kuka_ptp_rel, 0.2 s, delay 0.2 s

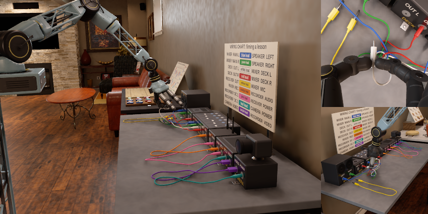R joints -43 63 -31 87 45 26 62, 829 284 99, 30 -2 -95, 33 -94 12, 4, tips 0 -17 158, 30 126 156, 0 11 160, -30 125 157. Torso joints 643. Camera 285 -1398 469, 29 94 -20, 95 -30 -3

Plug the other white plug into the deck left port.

PTP_REL {A1 -2.22, A2 3.74, A3 -5.20, A4 -2.27, A5 2.92, A6 1.17, A7 9.22}
GRIP(0.0)
